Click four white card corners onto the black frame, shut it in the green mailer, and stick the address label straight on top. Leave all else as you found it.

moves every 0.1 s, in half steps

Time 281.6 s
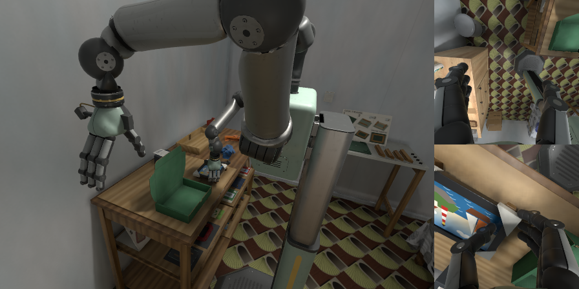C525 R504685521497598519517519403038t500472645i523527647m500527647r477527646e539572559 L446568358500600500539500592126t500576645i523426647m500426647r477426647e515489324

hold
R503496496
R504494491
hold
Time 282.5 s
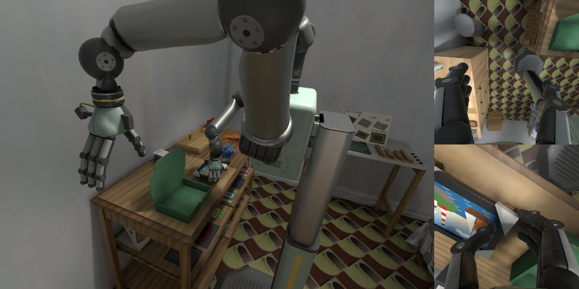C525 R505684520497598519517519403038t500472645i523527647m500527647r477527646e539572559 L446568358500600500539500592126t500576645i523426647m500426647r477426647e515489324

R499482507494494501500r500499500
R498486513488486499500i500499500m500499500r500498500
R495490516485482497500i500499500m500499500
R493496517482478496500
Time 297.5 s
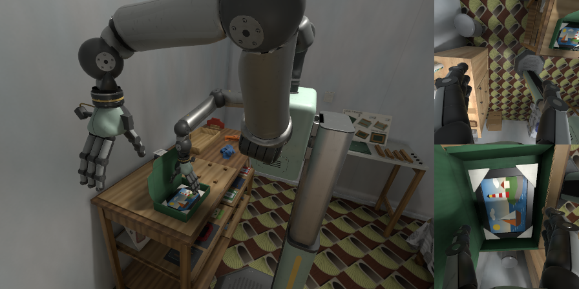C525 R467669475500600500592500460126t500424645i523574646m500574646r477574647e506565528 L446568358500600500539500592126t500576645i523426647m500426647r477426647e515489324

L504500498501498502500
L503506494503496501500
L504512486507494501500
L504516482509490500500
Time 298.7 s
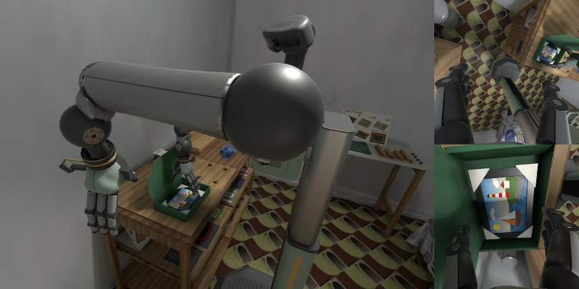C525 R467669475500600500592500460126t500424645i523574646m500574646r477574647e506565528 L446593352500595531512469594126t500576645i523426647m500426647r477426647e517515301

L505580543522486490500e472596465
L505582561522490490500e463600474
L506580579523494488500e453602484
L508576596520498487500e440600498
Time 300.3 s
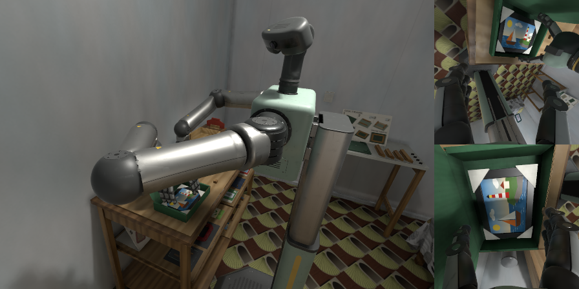C525 R467669475500600500592500460126t500424645i523574646m500574646r477574647e506566528 L465635432526589538522456587126t500576645i523426647m500426647r477426647e461558331

L522516529483512514500e460454578
L514518517482510517500e467454574
L506514511482508517500e474452571
L500510504483508516500e481454562
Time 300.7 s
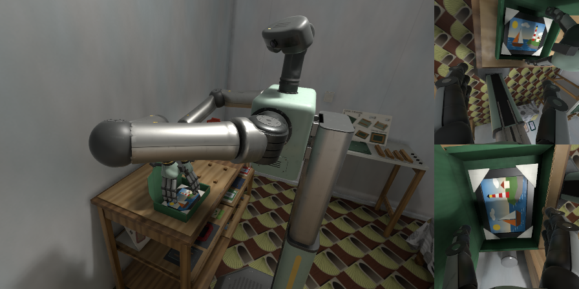C525 R467669475500600500592500460126t500424645i523574646m500574646r477574647e506565528 L467639435518595524533471590126t500576645i523426647m500426647r477426647e454548346

L497508499485506515500e487456552
L494506494488504516500e493458547
L494504492489504513500e495466537
L494502494491502509500e497474533
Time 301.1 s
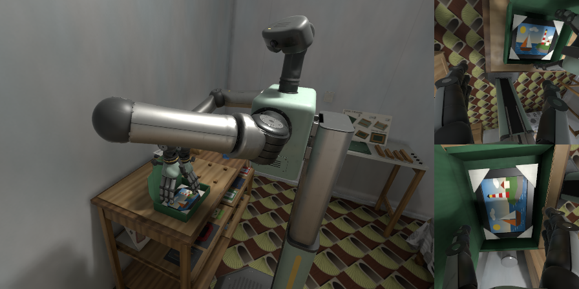C525 R467669475500600500592500460126t500424645i523574646m500574646r477574647e506565528 L465641434509598515538483591126t500576645i523426647m500426647r477426647e452539356

L495502496493500508500e498482526
L496500497497500506500
hold
hold
hold
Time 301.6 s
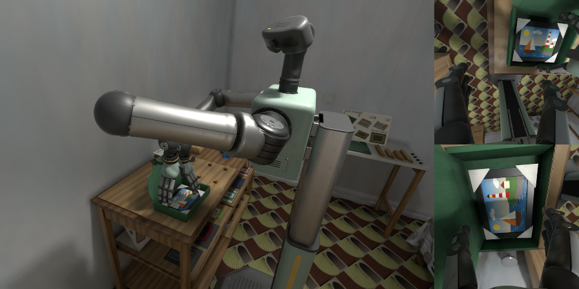C525 R467669475500600500592500460126t500424645i523574646m500574646r477574647e506565528 L464641433505599513539486591126t500576645i523426647m500426647r477426647e452537359

hold
hold
L505496502
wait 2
R504494500i500499500m500499500r500499500 L499498503
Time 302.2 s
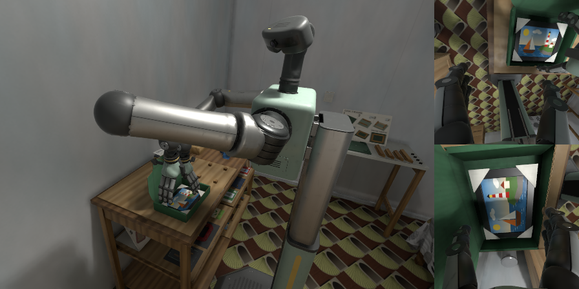C525 R467669475500600500592500460126t500424645i523574646m500574646r477574647e506565528 L464641434505599513539486591126t500576645i523426647m500426647r477426647e452537359

R517474498500498500500t500504500i500495500m500495500r500496500 L482500509t500496500i500504500m500504500r500504500
R529450498501490502500t500507500i500492500m500492500r500492500 L462500518t500493500i500507500m500507500r500507500
R530442509500464504500t500510500i500490500m500490500r500490500 L443498528t500490500i500510500m500510500r500510500
R527442520500438504500t500511500i500490500m500490500r500490500 L432498534500502500500t500489500i500510500m500510500r500510500e495496537
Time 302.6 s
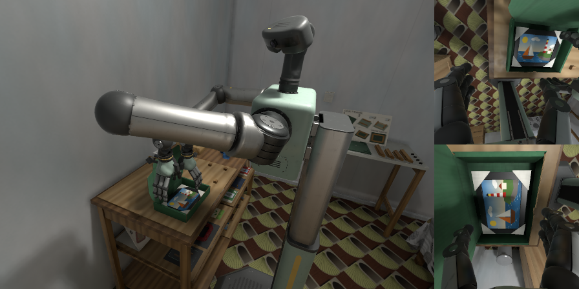C525 R471661475498600500596502472117t500431645i523566647m500566647r477566647e508559532 L456641437506599513539486591118t500569645i523433647m500433647r477433647e451537361

R520452537501428506500t500510500i500490500m500489500r500490500 L441498529t500491500i500511500m500511500r500511500
R512458548501426506500t500508500i500489500m500489500r500489500 L457498521t500492500i500511500m500511500r500511500
R506464554500426504500t500506500i500489500m500489500r500489500 L480498509t500494500i500511500m500511500r500511500
R503466557498426505500t500506499i500495500m500495500r500490500e542460544 L496498502t500494500i500510500m500510500r500510500
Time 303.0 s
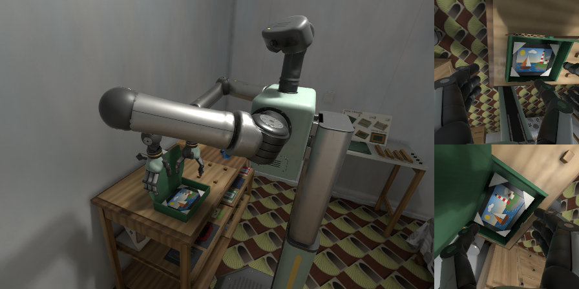C525 R474652485494600498596506526094t500441646i523553647m500553646r477554647e515550542 L446641442506599513540486591095t500559646i523446647m500446647r477446647e451537366

R501468556497426506500t500507499i500495500m500495500r500496500 Lt500494500i500504500m500504500r500504500
R500468559497424506500t500508499i500496500m500496500r500496500 Lt500492499i500504500m500504500r500504500
R502470558496424505500t500501500i500498500m500498500r500499500 Lt500498500i500501500m500501500r500501500
R499470557496428505500t500506501i500494500m500494500r500494500 Lt500497500i500505500m500505500r500505500
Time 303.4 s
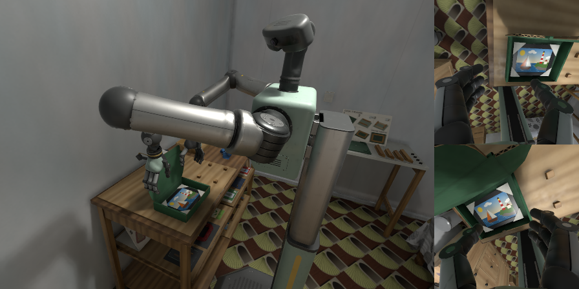C525 R474645497493599492567511573083t500447645i523549647m500548646r477548647e526543551 L446641442506599513540486591083t500553645i523452647m500452647r477452647e450536366

R500474546497440504500t500499500i500498500m500499500r500499500 Lt500501500i500501500m500501500r500501500
R501480531499458503500t500504500i500499500 Lt500497500
R501490515498478501500t500506500i500498500m500498500r500498500 Lt500496500i500501500m500501500r500501500
R501496506500492500500t500514500i500494500m500494500r500494500 Lt500488500i500505500m500505500r500505500
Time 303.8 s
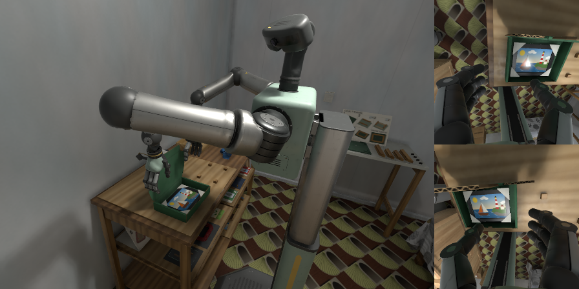C525 R473641505494599487540514591079t500450645i523546647m500546646r477546647e532540555 L446641442506599513540486591081t500552645i523454647m500454647r477454647e450536366

R502498499t500501500i500501500m500501500r500501500 Lt500497500i500499500m500499500r500499500
hold
Li500497500m500497500r500497500
hold
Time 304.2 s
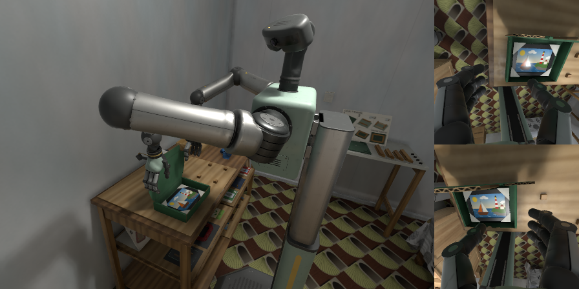C525 R473641505495599487539514591076t500453645i523546647m500547647r477546647e532539555 L446641442506599513540486591077t500548646i523453647m500453647r477453647e450536366

hold
L503498496
hold
hold
hold
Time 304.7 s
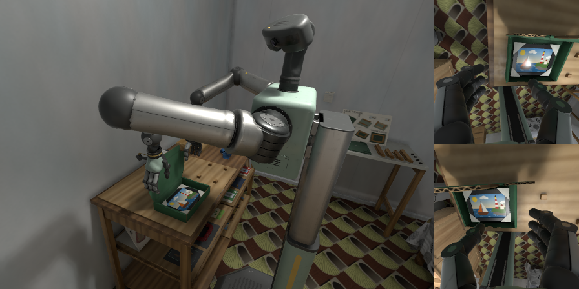C525 R473641505495599487539514591078t500451645i523547647m500547646r477547647e532539555 L446641441506599513540486591078t500549646i523453647m500453647r477453647e450536366

B501497500
B503491499
B505487498
L504500507498500501500 B504490498
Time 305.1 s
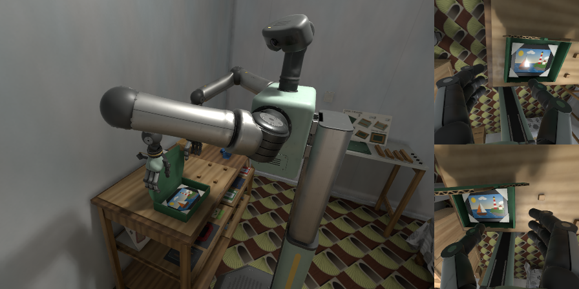C525 R473641507495599488539513591078t500451645i523547647m500547646r477547647e532539558 L446641443506599513540485591078t500549646i523453647m500453647r477453647e450536370

hold
L503498496
hold
hold
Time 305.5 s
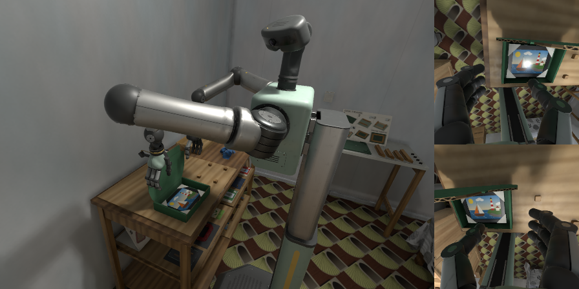C525 R474641510494599487539514591078t500451645i523547647m500547646r477547647e532539560 L446641447506599512540486591078t500549646i523453647m500453647r477453647e450536371

hold
hold
hold
hold
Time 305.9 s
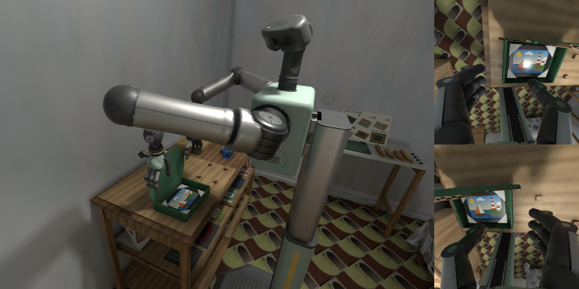C525 R474641510495599487539514591078t500451645i523547647m500547646r477547647e532540559 L446641447506599512540486591078t500549646i523453647m500453647r477453647e450536371

R504498498
hold
R485498501505490502500 L488498507498510505500
R463500511512476505500 L466500521497522511500
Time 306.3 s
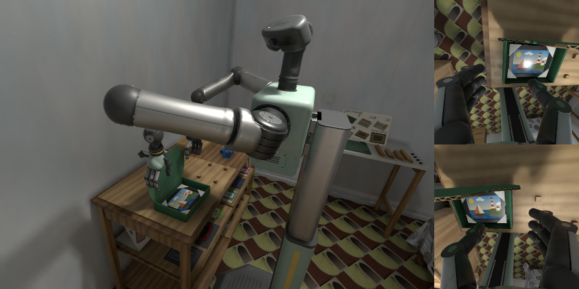C525 R473641510494599489537513592078t500451645i523547647m500547646r477547647e531539559 L445641447504599512543487589078t500549646i523453647m500453647r477453647e450536373

R449502516514470506500 L453502530494528514500
R445502516514468506500 L452502533495530516500
R454502511514468506500 L461500528495532516500
R466500505514466506500 L473500521494534514500
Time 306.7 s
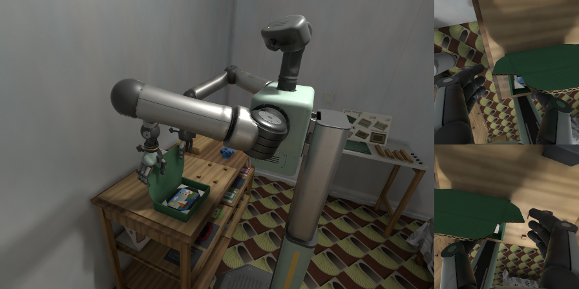C525 R461642514492600497514504599078t500451645i523547647m500547646r477547647e523537552 L435642454496600508563496578078t500549646i523453647m500453647r477453647e450534383

R475500500513466507500 L483500518496534514500
R477500499513466507500 L484500517498534513500
R478500489510474506500 L493502522497526511500
R480500475506486503500 L505502531497514506500
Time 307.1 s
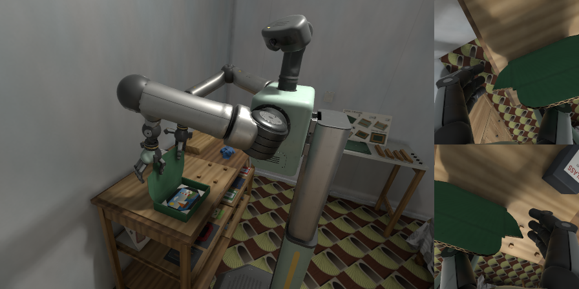C525 R455642513488599504490495599078t500451645i523547647m500547646r477547647e519536547 L431642458489599506579505561078t500549646i523453647m500453647r477453647e451533390

R485500467503500501500 L514500538499500503500
R488500465501510502500 L517498536501490502500
R497498472499520503500 L518496520503480501500
R506496481496530502500 L516496505504470500500
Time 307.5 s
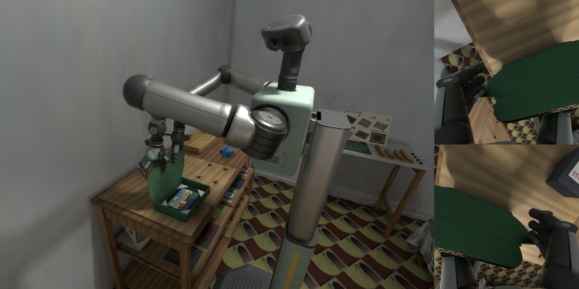C525 R452643507487599506496494600078t500451645i523547647m500547646r477547647e515537542 L434643465487599506575506565078t500549646i523453647m500453647r477453647e452534397

R513494491492534502500 L516496496507464496500
R515494494490536503500 L517494493508464494500
R515492494488536504500r500498500 L517492493511466494500t500500499r500503500
R513490491487538505500 L518492495512464493500r500504500
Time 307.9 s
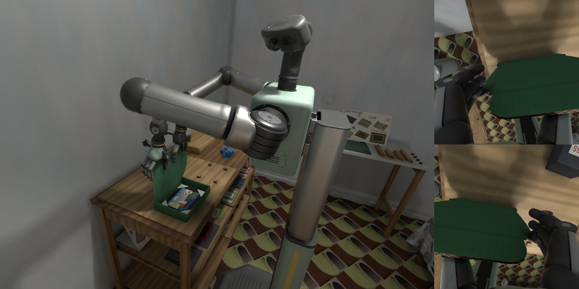C525 R455642505487599503519500598078t500451645i523547647m500547646r477551647e517538545 L436642464489599508557500582078t500549645i523453647m500453647r477449647e451535393

R509490486483536502500r500494500 L519494501512466489500r500506500e496508480
R503492480481530499500t500500499r500498500 L516494509511472487500r500507500
R498492479482520496500t500503499i500498500m500498500r500497500 L516496517509482484500r500508500
R492494477484510495500t500506500i500496500m500496500r500495501 L513496520507492483500t500502500r500509500
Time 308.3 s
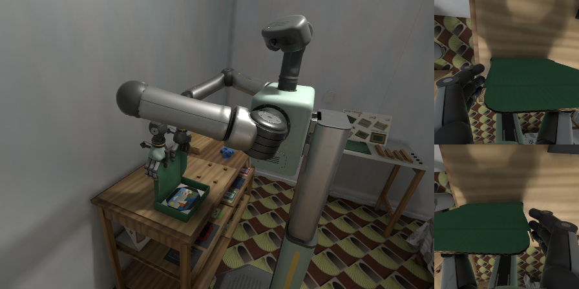C525 R456641502487599495538509592077t500453645i523547647m500548646r477554646e519541548 L439641465495599513540490591077t500547645i523453647m500453647r477449646e450537389

R492494481486506496500t500508500i500494500m500493500r500492501 L509496518505496488500t500503500r500509500
R497494486 Lt500501500m500502500r500504500
Rt500502500i500499500m500492500r500494500 Lt500496500i500502499m500506500
Rt500498500i500501500m500493500r500497500 Lt500491500i500505500m500509501r500505501
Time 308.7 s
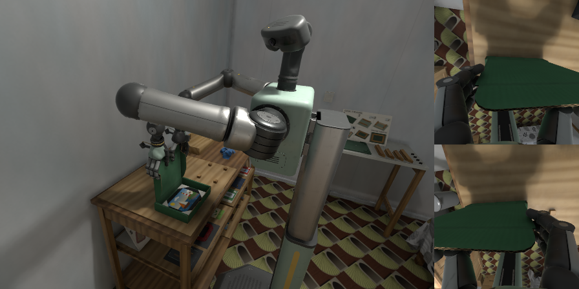C525 R455641500490599490540513591074t500459645i523542647m500551646r477551647e519542548 L440641467500599515538486591083t500547645i523454647m500446646r477449646e450538389

R499496494t500496500i500503500r500498500 Lt500488500i500506500m500511501r500508501
Rt500494500i500503500m500494501r500499500 Lt500491500r500508501
R502498504506496503500i500503500e497488495 L500500496498504505500t500493499i500504500m500513500r500509500
R507500517515490508500t500494500 L493502483495510516500t500499500i500501500m500511500r500506500
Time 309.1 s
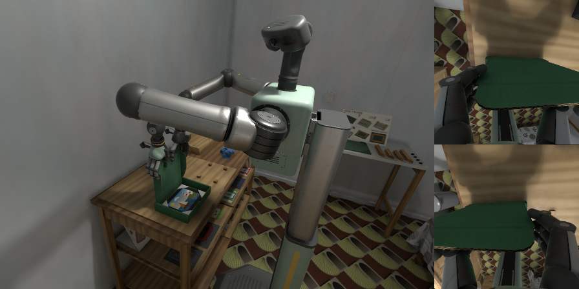C525 R455641501489599492538512592077t500456645i523544647m500551647r477553646e519541548 L440641466499599514540487591071t500538645i523459647m500449647r477452647e450538389

R509500525518484508500m500495500r500498500 L487500475493518520500t500503500i500499500m500507500r500504500
R512500530515478503500t500497500i500502500m500498500r500494500 L485500472492524515500t500508500i500497500m500504500r500504500
R509502525512476501500r500493500 L489502472491520509500t500511500i500494500m500498500r500501500
R504502512508482498500 L496502480i500494500m500497500r500499500
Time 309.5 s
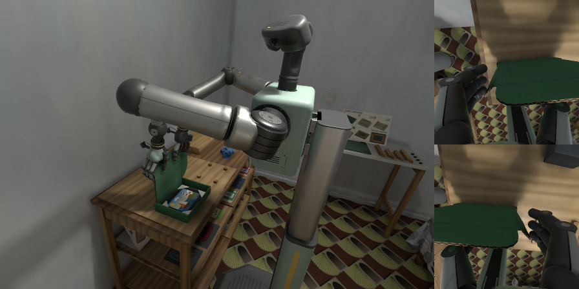C525 R457641507486599501524503597077t500452645i523546647m500547647r477549646e520538548 L437641461489599510553497585069t500543645i523457647m500456647r477456647e450535389

Rr500498500 L502500490
Lr500498500
hold
R504498500 L502498499
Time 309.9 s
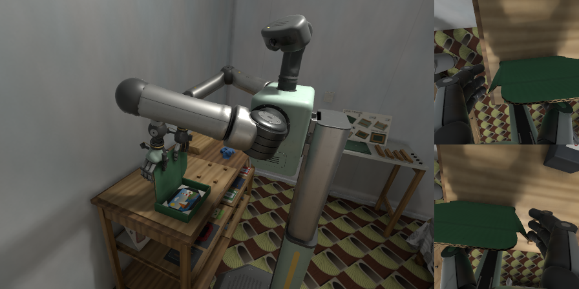C525 R456642507487599502521501598077t500452645i523547647m500547647r477547646e519538547 L437642460489599509554498584077t500548645i523453647m500454647r477454647e450535388

hold
hold
R503500501500496500500 L504500495498502501500
R503500501500492500500 L504500491
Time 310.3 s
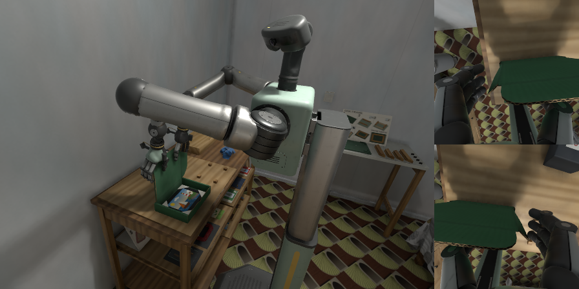C525 R457642507487599501520501598077t500452645i523547647m500547647r477547646e519538547 L437642459489599509554499584077t500548645i523453647m500454647r477453647e450535388

R502500495501490502500 L510498481498498501500
R501498486501488502500 L518498474500492500500
R501498477502488499500 L522498473500488500500
R500498475500490500500 L520498478500488500500
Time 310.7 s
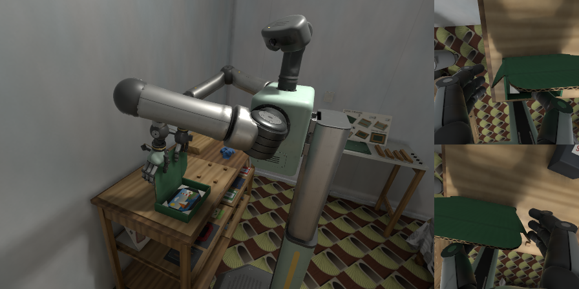C525 R457642505486599501512501599077t500452645i523547647m500547647r477547646e518537546 L439642455488599508550499587077t500548645i523453647m500453647r477453647e450535385

R496498475500498500500 L515498494500490500500
R496498475498506501500 L512498514502490499500
R499496478494514501500 L512498518505484497500
R505494484489522501500 L514496513509478495500
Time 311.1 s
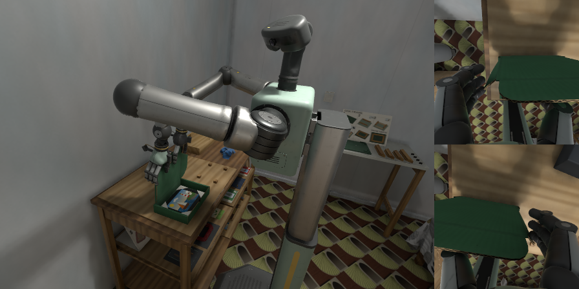C525 R456642500486599500515502599077t500452645i523547647m500547647r477549646e516538544 L442642456489599508541497591077t500548645i523453647m500453647r477453647e450535385

R507492483487524500500r500496501 L515492510510478493500
R506494481485520497500 L516494512510482488500
R500494479485512492500 L513496516509488486500
R494496480486506491500r500493500 L509496518506496486500m500504500
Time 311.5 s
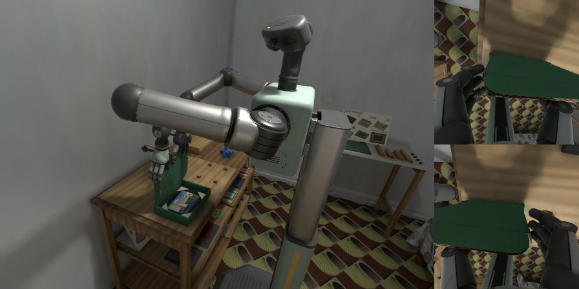C525 R457641496488599492528511595078t500452645i523547647m500548647r477551647e517540546 L444641459495599514528488595082t500548645i523453647m500448646r477453647e450537382

R493496483 L506498515m500506500
Rt500498499m500497500r500491500 L505500509503500496500i500503500m500508501
R500498491497502499500m500494500r500490500 Li500506500m500509501
Rt500497499m500493500r500489500 Li500508500m500511501
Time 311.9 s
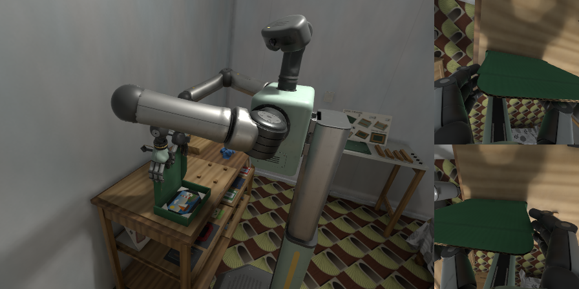C525 R456641495491599489529513595081t500453645i523547647m500552646r477551647e517541546 L444641460498599514527487595083t500548645i523448646m500448646r477453647e449538383

Rm500492500r500488500 Li500509501m500511501
Rt500497500m500491500 Li500509501m500512501
Rt500497500m500490500r500487499 Li500510501m500512500
R498496492 Li500511500m500512500
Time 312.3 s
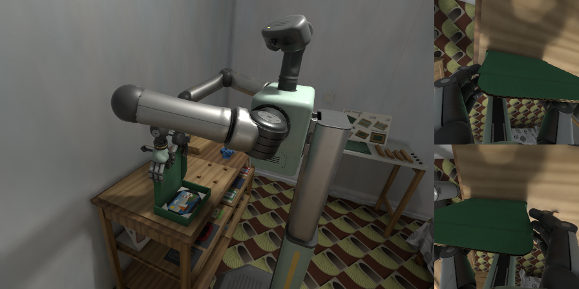C525 R456641495491599489529513595082t500452645i523547647m500551646r477550646e517541546 L444641460498599514527487595080t500548645i523449646m500451647r477453647e449538383

Rm500489500r500487499
Rm500489501r500488500 Li500512500m500511500
Rm500488501
Rr500488500 Li500513501
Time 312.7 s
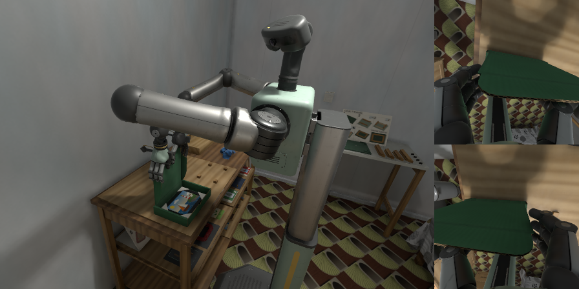C525 R456641495491599489529513595082t500451645i523547647m500550646r477548646e517541546 L444641460498599514527487595078t500549645i523450646m500453647r477453647e449538383

Rm500487501
Rt500499501 Li500514501
Rm500486500 Li500514500
R500496496498500501500 L504498500i500514500
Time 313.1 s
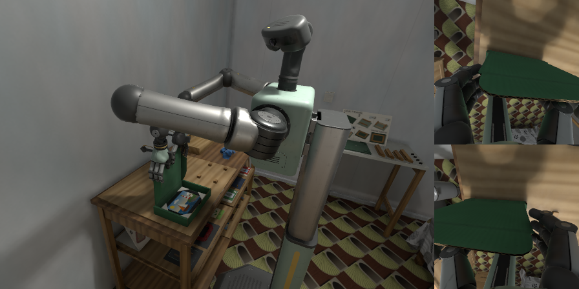C525 R456641496491599489529513595082t500450645i523547647m500550647r477547646e517541546 L444641460498599514527487595077t500549645i523451647m500454647r477453647e449538382

R504498507m500485500 L500498491500504500500i500514500
R509498516503498501500m500485500 L493500483499510503500i500514500
R512498523506496503500t500502500 L486500478497518506500m500506500
R513500520509494504500m500492500r500494500 L482500480496524509500i500506500m500504500
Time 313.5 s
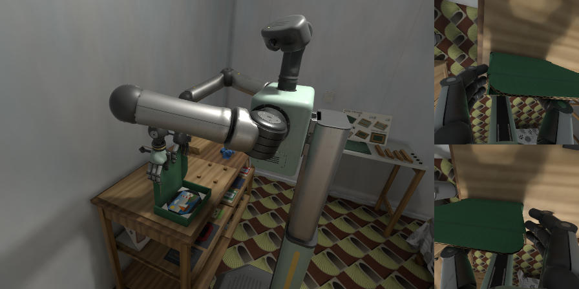C525 R457641499490599491527512596071t500449645i523547647m500539647r477541647e519540548 L442641457497599513533488594073t500549645i523462647m500458647r477453647e450537380

R512500518514494504500m500498500r500497500 L482502483494526510500i500498500m500502500
R509502516515492503500m500508500r500499500 L484502488493528513500i500491500m500499500
R506502511514492504500m500511500r500502500 L485502492491530514500i500490500m500495500
R506502506511494503500r500507500 L489500497492524511500i500492500m500494500
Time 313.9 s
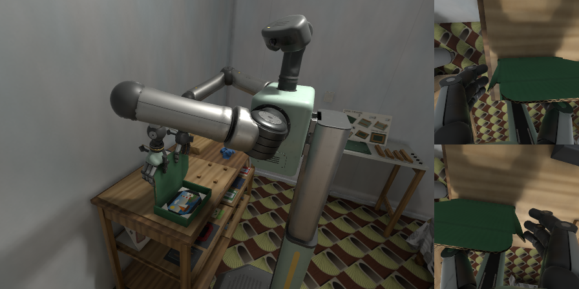C525 R459642502487599500521503598073t500450645i523547647m500541647r477539647e519539547 L438642454491599509553497585072t500549645i523457647m500459647r477453647e450535382

Rr500508500 L496500497497512506500m500494500
hold
hold
Rm500501500 L502498499
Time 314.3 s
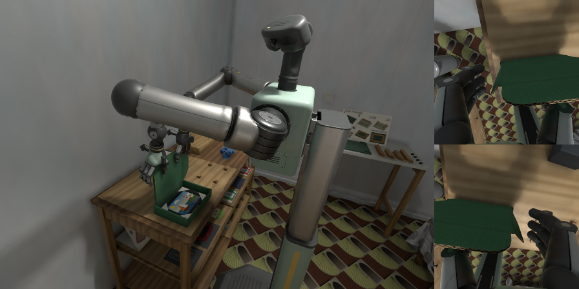C525 R459642503487599502520501598078t500451645i523547647m500546647r477546647e518538547 L438642454489599509557499582078t500549645i523453647m500453647r477453647e450535383

R503498496500502500500 L505498504
R506498490500506500500 L507498510
R503498485498508501500 L510498515502498499500
R499498480498510501500 L512498518502494499500e501498520
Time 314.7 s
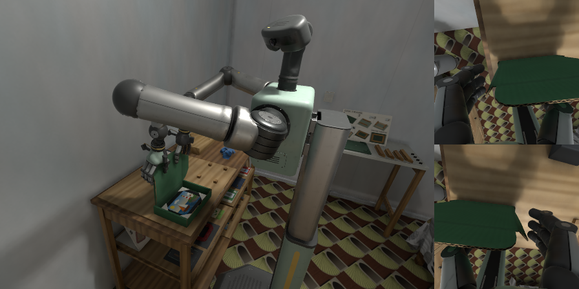C525 R459642501486599502525502597078t500451645i523547647m500547647r477547647e517538546 L439642456489599509556498583078t500549645i523453647m500453647r477453647e450535384

R499498482496514502500 L512496514504488498500
R503496485492520502500 L514494509508480494500
R505494484488522502500 L514494506509478491500
R502494483486518499500 L515494508508482489500
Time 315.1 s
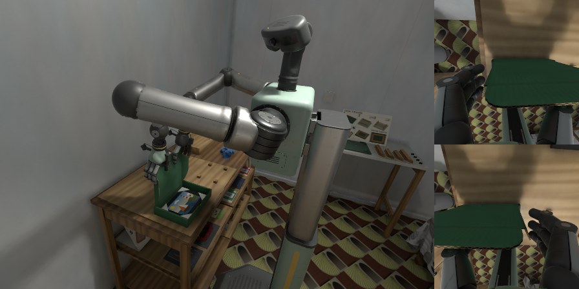C525 R459641497486599497538508592077t500451645i523547647m500547647r477549646e518540546 L441641458493599512544492589078t500549645i523453647m500453647r477450647e450536384

R498494483485512497500t500500499 L515496515507488487500r500503500
R495494482486506494500r500497500 L512496518504494486500r500504500
R494496485490502494500r500495500 L509496516503498489500m500503500r500505500
Lr500506500
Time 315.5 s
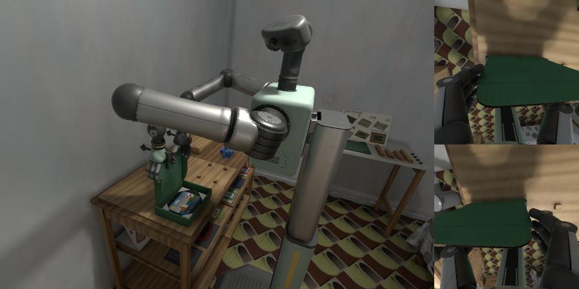C525 R458641495489599490541513590079t500453645i523547647m500550646r477550646e518542547 L443641461500599515540487591084t500548645i523453647m500447646r477450647e450537383

Rt500498500r500494500 L505498504501500497500m500508501r500507500
Rt500497500m500496500r500493500 Lt500501501m500510501
R502498495m500495500 Lm500511501r500507500
Rt500497500m500494500r500492500 Lm500512501r500508500
